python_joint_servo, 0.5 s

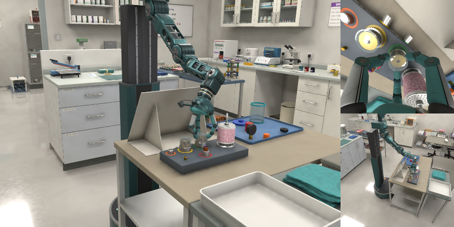R joints 5 47 33 -41 -76 -92, 608 -120 96, 0 0 -100, -10 100 0, 43, tips 0 -28 152, 27 15 153, -27 16 152. Torso joints 830. Base. Camera 1516 -916 508, -79 56 -26, 57 82 1
arm.servo_j([0.092, 0.816, 0.582, -0.714, -1.319, -1.608])
arm.gripper.move(0.043)
arm.move_thumb(0.000, -0.028, 0.152)
arm.move_index(0.027, 0.015, 0.153)
arm.move_middle(-0.027, 0.016, 0.152)
torso.move(0.830)
base.move(0.000, 0.000, 0.000)

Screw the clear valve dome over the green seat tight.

arm.servo_j([0.142, 0.599, 1.009, -0.456, -1.062, -2.397])
arm.gripper.move(0.053)
arm.move_thumb(0.000, -0.030, 0.152)
arm.move_index(0.029, 0.017, 0.153)
arm.move_middle(-0.029, 0.016, 0.153)
